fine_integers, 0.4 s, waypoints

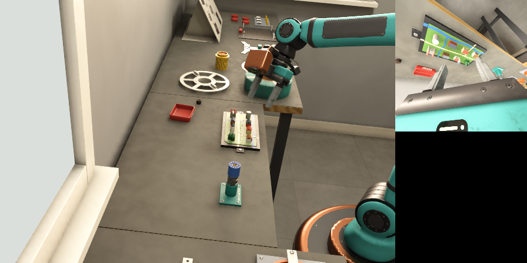R 508 -48 112, 25 40 -88, -85 53 0, 67. Camera 379 1153 685, 22 -83 -51, -95 -30 7
50807,-4829,11156,-13077,23494,3285,6698

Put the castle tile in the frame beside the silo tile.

46898,-3387,12680,-7952,23382,2842,6998
